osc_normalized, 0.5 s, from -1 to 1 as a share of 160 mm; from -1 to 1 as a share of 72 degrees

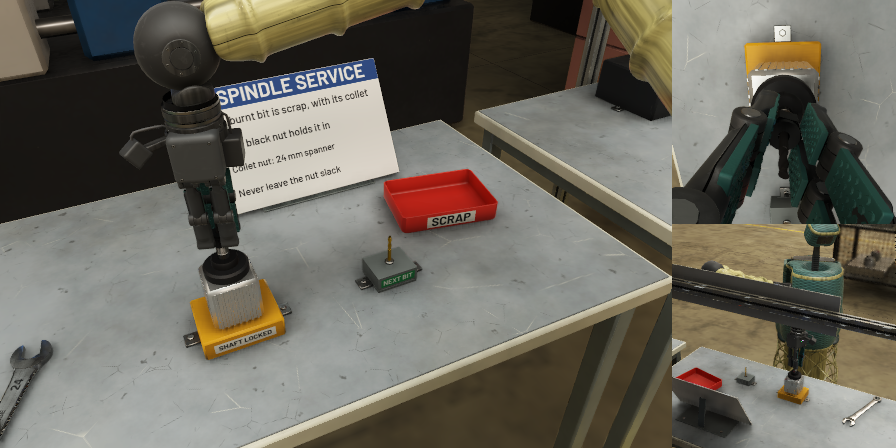R 704 -103 179, 0 0 -100, 75 -67 0, 20. Base. Camera 203 180 568, 58 -57 -58, -73 -68 -5

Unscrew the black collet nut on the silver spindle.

[-0.003, 0.000, 0.000, -0.001, 0.000, 0.003, 0.36, 0.000, 0.000, 0.000]
